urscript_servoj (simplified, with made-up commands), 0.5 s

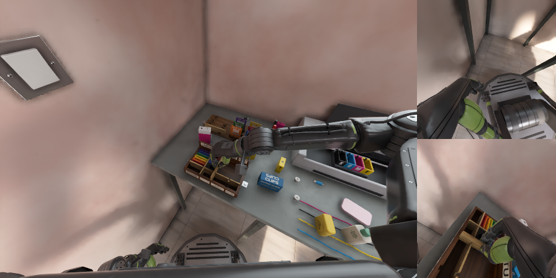R joints 93 45 -112 122 61 -34 32, 399 -51 856, 1 7 -100, 52 85 7, 0, tips 15 41 123, 24 53 126, 6 53 124, -11 43 56, -22 42 51. L joints -44 12 5 107 42 -55 7, 109 187 556, -40 -54 -74, -85 -8 52, 96, tips 15 12 123, 21 -106 124, 4 -106 125, -13 -107 122, -28 -104 102. Torso joints 375. Base. Head -2 48. Camera 99 -3 1343, 67 -2 -74, -3 -100 0
right: servoj([1.6241, 0.7808, -1.9608, 2.1207, 1.0672, -0.5868, 0.5632])
right: rq_move(255)
right: set_thumb([0.015, 0.041, 0.123])
right: set_index([0.024, 0.053, 0.126])
right: set_middle([0.006, 0.053, 0.124])
right: set_ring([-0.011, 0.043, 0.056])
right: set_little([-0.022, 0.042, 0.051])
left: servoj([-0.7649, 0.2150, 0.0797, 1.8629, 0.7268, -0.9653, 0.1248])
left: rq_move(0)
left: set_thumb([0.015, 0.012, 0.123])
left: set_index([0.021, -0.106, 0.124])
left: set_middle([0.004, -0.106, 0.125])
left: set_ring([-0.013, -0.107, 0.122])
left: set_little([-0.028, -0.104, 0.102])
set_torso([0.375])
set_base([0.000, 0.000, 0.0000])
set_head([-0.0337, 0.8336])

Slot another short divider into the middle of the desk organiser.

right: servoj([1.6233, 0.7808, -1.9595, 2.1207, 1.0656, -0.5880, 0.5638])
right: rq_move(236)
right: set_thumb([0.015, 0.035, 0.124])
right: set_index([0.024, 0.059, 0.126])
right: set_middle([0.006, 0.059, 0.125])
right: set_ring([-0.011, 0.043, 0.055])
right: set_little([-0.021, 0.041, 0.052])
set_base([0.000, 0.000, -0.0001])
